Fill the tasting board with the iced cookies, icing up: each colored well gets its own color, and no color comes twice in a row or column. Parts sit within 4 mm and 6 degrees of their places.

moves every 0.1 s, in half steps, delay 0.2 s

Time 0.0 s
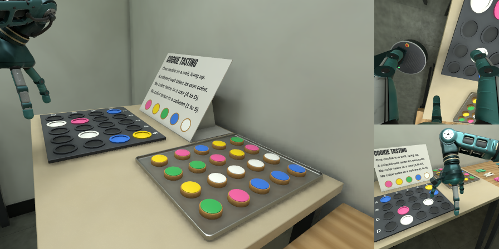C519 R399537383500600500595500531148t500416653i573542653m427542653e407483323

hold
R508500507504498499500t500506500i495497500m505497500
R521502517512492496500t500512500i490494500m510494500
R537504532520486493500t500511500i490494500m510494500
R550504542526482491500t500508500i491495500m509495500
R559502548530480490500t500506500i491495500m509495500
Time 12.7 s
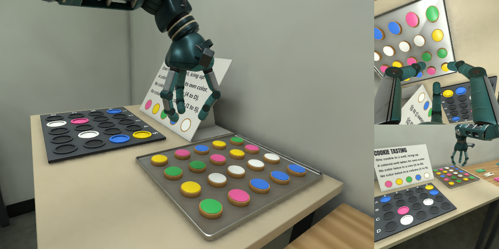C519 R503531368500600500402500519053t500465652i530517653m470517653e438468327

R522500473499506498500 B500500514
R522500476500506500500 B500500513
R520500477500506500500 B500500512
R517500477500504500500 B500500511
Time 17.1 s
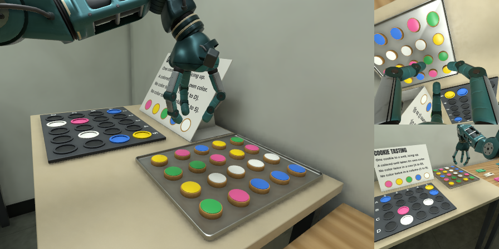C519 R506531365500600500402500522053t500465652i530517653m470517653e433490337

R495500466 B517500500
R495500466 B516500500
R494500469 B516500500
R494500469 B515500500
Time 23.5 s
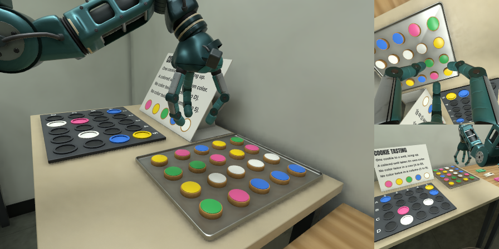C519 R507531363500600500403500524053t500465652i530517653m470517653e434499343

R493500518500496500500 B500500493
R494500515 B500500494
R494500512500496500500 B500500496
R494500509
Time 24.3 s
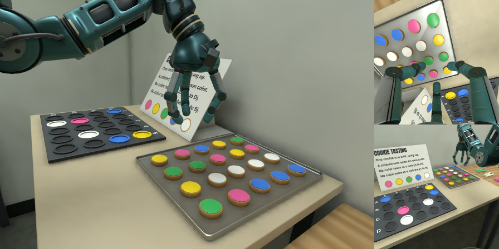C519 R506531365500600500403500523053t500465652i530517653m470517653e434499343

hold
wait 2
R500502500
R500510500e500510500
R500524500e500526500
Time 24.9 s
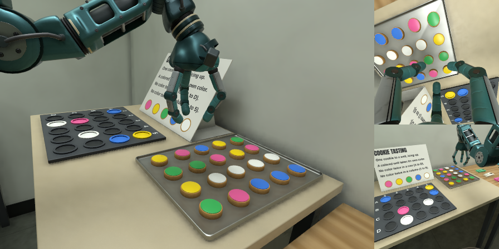C519 R506531366500600500402500522053t500465652i530517653m470517653e434499343

R500540500e500540500
R500552500e497546500
R500556500e496546498
R500550500e497544500
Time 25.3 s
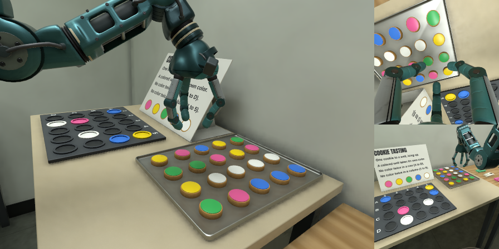C519 R506537366500600500402500522053t500465652i530517653m470517653e434506343

R500542500e500544500
R500542500e500544500
R500542500e500544500
R500542500e500544500
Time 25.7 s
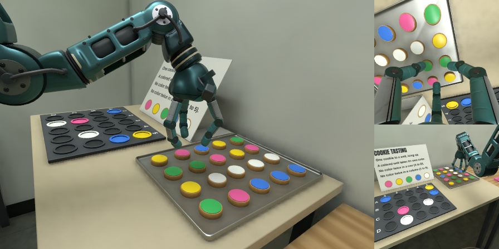C519 R506547366500600500402500522053t500465652i530517653m470517653e433515343

R500544500e500544500
R500540500e500544500
R500530500e504540502
Re504524502
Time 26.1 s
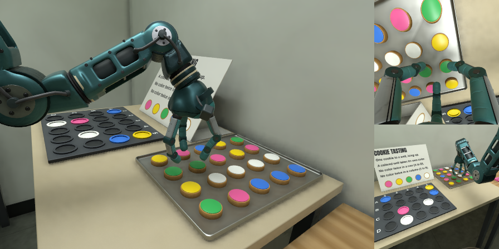C519 R506556366500600500402500522053t500465652i530517653m470517653e433524343

hold
hold
hold
hold
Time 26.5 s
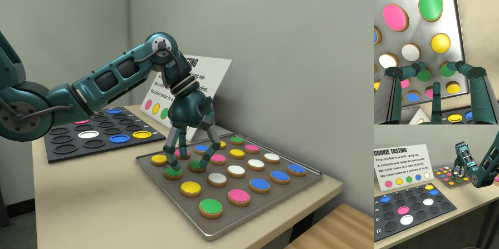C519 R506559366500600500402500522053t500465652i530517653m470517653e434527343

R518500497
R536498495
R556498490
R562498488
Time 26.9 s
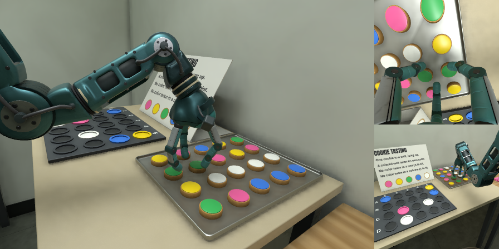C519 R509559365500600500402500522053t500465652i530517653m470517653e437526344

R557498489
R545498493
R529502495
R518502497
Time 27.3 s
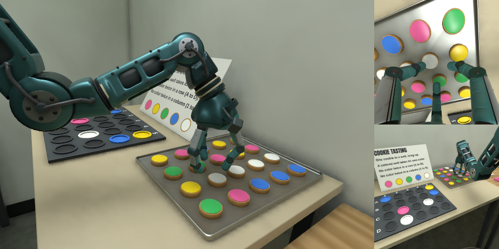C519 R521559363500600500402500522053t500465652i530517653m470517653e445522345

hold
R503500500500498500500
hold
R500500500500500500500
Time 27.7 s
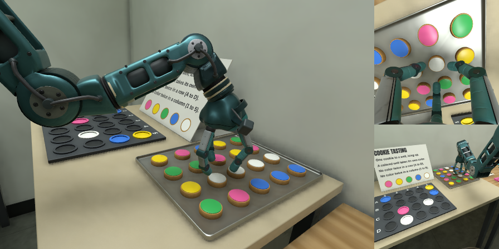C519 R523559363500600500402500521053t500465652i530517653m470517653e447521345

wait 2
R501508492
R503518485
R503522488
R502522496
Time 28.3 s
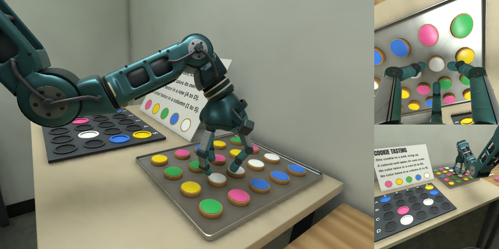C519 R523560362500600500402500521053t500465652i530517653m470517653e446521344

R500520500
R500518500
R500516500
R500514500
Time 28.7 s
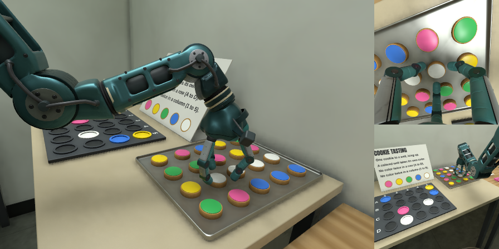C519 R524564361500600500402500521053t500465652i530517653m470517653e446522343

R500510500
hold
hold
hold
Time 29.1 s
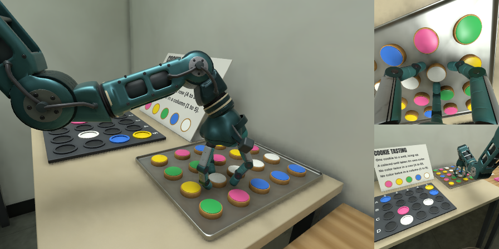C519 R524567361500600500402500521053t500465652i530517653m470517653e445522343

R500502500
R500504500
R500504500
hold
hold
R500506500
R500508500
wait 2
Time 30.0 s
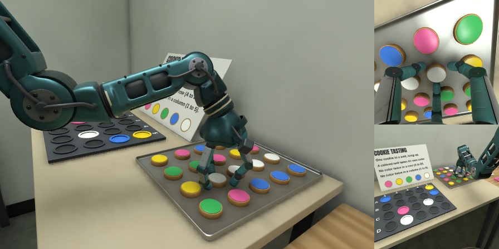C519 R524567361500600500402500521053t500465652i530517652m470517652e445522343

R500504503
R498500504t500503500i498499500m502499500
R498498504t500505500i496498500m504498500
Rt500505500
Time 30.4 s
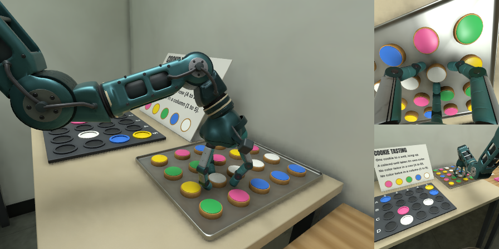C519 R524567361500600500402500521051t500466652i530517652m471517652e445522343

Rt500504500i496498500m504498500
hold
Rt500505498i494496498m506496498
Rt500508497i490494496m510494496
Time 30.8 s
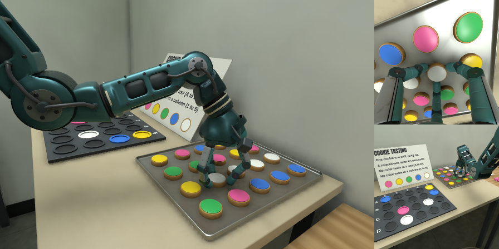C519 R523567361500600500402500521043t500471653i526515652m474515652e445522344

R500490500t500508497i490494496m510494496
R500478500
R500466500
R500466500
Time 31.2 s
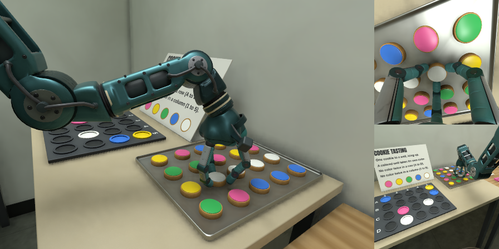C519 R523565361500600500402500521040t500472652i525514652m475514652e445522344

R500476500
hold
hold
hold
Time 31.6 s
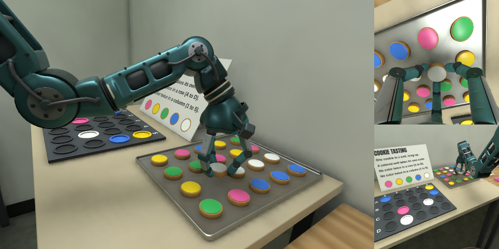C519 R523560361500600500402500521040t500472652i525514652m475514652e446521344

R492494506500498500500
R477486513500494500500
R455482524500490500500
R437482536500484500500
R417482546500480500500
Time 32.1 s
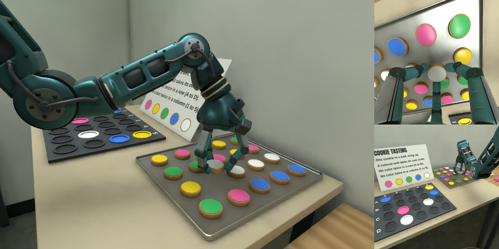C519 R519558364500600500402500517040t500472652i525514652m475514652e444523344

R404484553500478500500
R398486555500476503500
R397488556500476503500
R397490556500476503500
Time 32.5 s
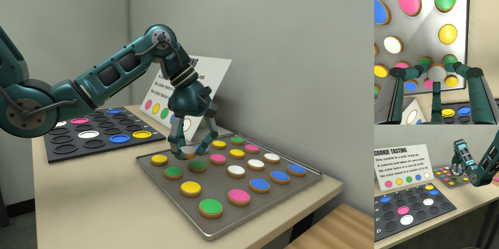C519 R501554374501600500400501502040t500472652i525514652m475514652e432528345

R398492558501476502500
R398492558501476502500
R398494558501476502500
R397496556500476503500
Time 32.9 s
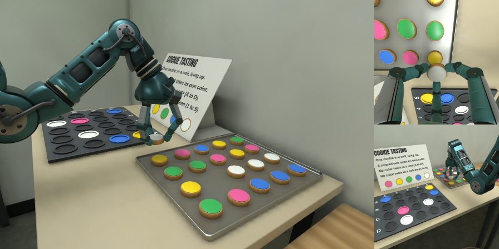C519 R479552385501600500401501485040t500472652i525514652m475514652e421531345

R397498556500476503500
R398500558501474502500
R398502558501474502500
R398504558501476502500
